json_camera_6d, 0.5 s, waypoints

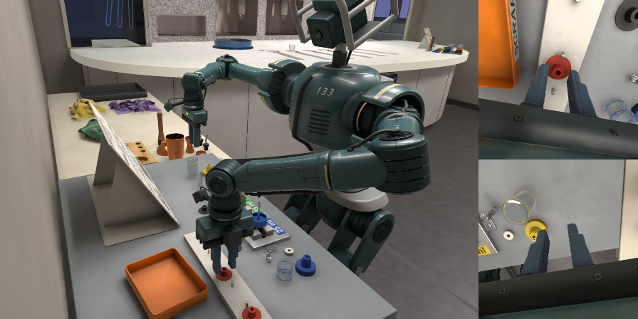R -157 -61 1209, -3 91 41, -49 -37 79, 26. L -32 226 739, -3 91 40, 88 -17 45, 26. Base. Camera 548, 3 -91 -41
{"right": {"position": [-0.157, -0.061, 1.209], "rotation": [-0.873, 0.173, -0.456, -0.487, -0.368, 0.792], "gripper": 0.026}, "left": {"position": [-0.032, 0.226, 0.739], "rotation": [-0.479, -0.368, 0.797, 0.877, -0.170, 0.449], "gripper": 0.026}, "base": [0.000, 0.000, 0.000]}

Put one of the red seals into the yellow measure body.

{"right": {"position": [-0.158, -0.061, 1.208], "rotation": [-0.873, 0.173, -0.457, -0.487, -0.368, 0.792], "gripper": 0.026}, "left": {"position": [-0.032, 0.231, 0.741], "rotation": [-0.479, -0.368, 0.797, 0.877, -0.169, 0.450], "gripper": 0.008}, "base": [0.000, 0.000, 0.000]}
